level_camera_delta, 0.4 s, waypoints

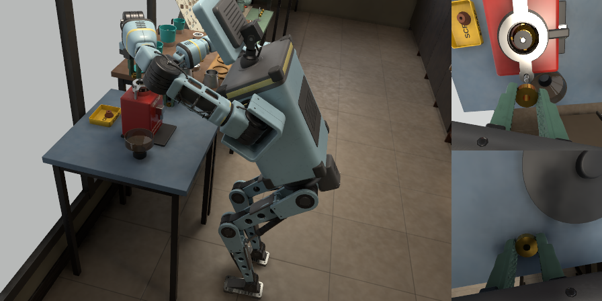R -178 1062 1789, 0 100 -1, -97 0 23, 26. L -282 767 1495, -1 100 -1, 85 0 -53, 26. Base. Camera 1837, 5 59 80, 100 -9 0

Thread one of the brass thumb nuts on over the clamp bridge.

R500500500500500500474 L500513500500500500474 B500500500
